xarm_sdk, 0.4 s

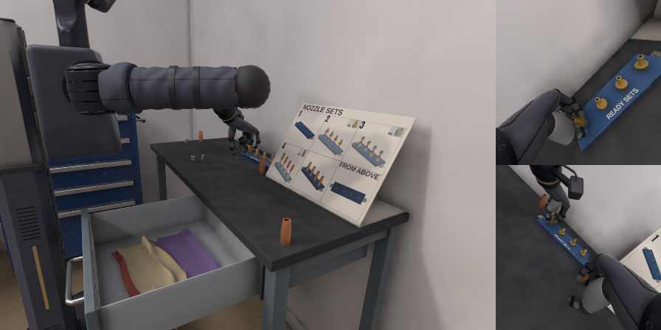R 528 -73 888, 0 0 -100, 99 13 0, 17, tips 15 24 124, 15 69 125, 6 44 74, -10 41 66, -21 39 60. L 700 116 835, 0 0 -100, -97 25 0, 16, tips 15 -31 125, 24 -60 125, 6 -63 125, -10 -43 56, -22 -42 51. Base. Camera 4 -938 1147, 52 80 -30, 84 -54 3
right.set_servo_cartesian([527.9, -73.2, 887.9, 179.8, 0.1, 97.7])
right.set_gripper_position(154)
right.move_thumb(14.8, 24.0, 124.1)
right.move_index(15.4, 69.4, 125.2)
right.move_middle(6.4, 43.5, 74.0)
right.move_ring(-9.5, 40.5, 65.9)
right.move_little(-21.5, 39.1, 59.8)
left.set_servo_cartesian([699.6, 115.6, 834.8, -179.9, -0.1, -104.2])
left.set_gripper_position(138)
left.move_thumb(14.6, -30.9, 124.6)
left.move_index(23.6, -60.3, 124.6)
left.move_middle(6.5, -62.6, 125.4)
left.move_ring(-10.3, -42.6, 56.1)
left.move_little(-22.0, -41.9, 50.8)
base.move(0.0, 0.0, 0.0)

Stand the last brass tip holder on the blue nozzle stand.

right.set_servo_cartesian([528.1, -73.5, 887.8, 179.8, 0.1, 97.7])
right.set_gripper_position(152)
right.move_thumb(14.3, 24.5, 124.2)
right.move_index(15.4, 69.1, 125.1)
right.move_middle(6.2, 43.7, 73.8)
right.move_ring(-9.6, 39.9, 65.6)
right.move_little(-21.3, 39.1, 59.8)
left.set_servo_cartesian([699.7, 115.5, 824.3, -179.9, -0.1, -104.2])
left.set_gripper_position(7)
left.move_thumb(15.6, -43.5, 121.2)
left.move_index(23.2, -56.2, 123.6)
left.move_middle(5.7, -56.0, 122.8)
left.move_ring(-10.6, -42.1, 55.9)
left.move_little(-21.6, -41.9, 50.7)
